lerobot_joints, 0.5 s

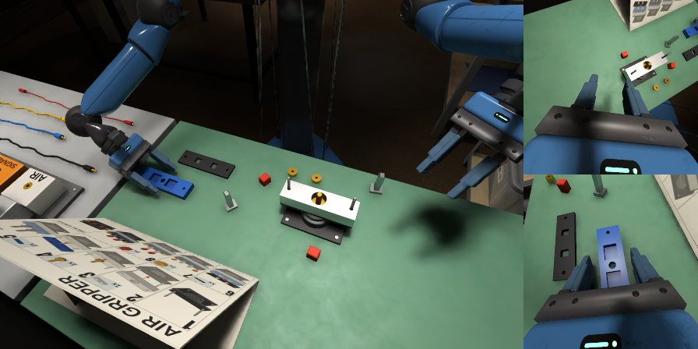R joints 37 27 43 47 -89 64, 525 -341 877, 25 72 -64, 94 -33 0, 68. L joints 15 25 87 38 -94 118, 640 228 1068, 37 -53 -76, -82 -57 0, 46. Torso joints 807. Base. Camera 913 6 1433, -59 -13 -80, -10 99 -8
{"right_j1.pos": 36.5, "right_j2.pos": 26.9, "right_j3.pos": 43.0, "right_j4.pos": 47.1, "right_j5.pos": -89.4, "right_j6.pos": 63.8, "right_grip.pos": 72, "left_j1.pos": 15.2, "left_j2.pos": 24.7, "left_j3.pos": 86.9, "left_j4.pos": 37.6, "left_j5.pos": -94.4, "left_j6.pos": 118.5, "left_grip.pos": 49, "t1.pos": 807.2, "forward.pos": 0.0, "left.pos": 0.0, "turn_left.pos": 0.0}

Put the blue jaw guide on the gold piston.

{"right_j1.pos": 36.4, "right_j2.pos": 27.6, "right_j3.pos": 40.7, "right_j4.pos": 46.7, "right_j5.pos": -88.3, "right_j6.pos": 62.9, "right_grip.pos": 38, "left_j1.pos": 15.3, "left_j2.pos": 24.6, "left_j3.pos": 86.9, "left_j4.pos": 37.6, "left_j5.pos": -94.4, "left_j6.pos": 118.5, "left_grip.pos": 49, "t1.pos": 807.3, "forward.pos": 0.0, "left.pos": 0.0, "turn_left.pos": 0.0}
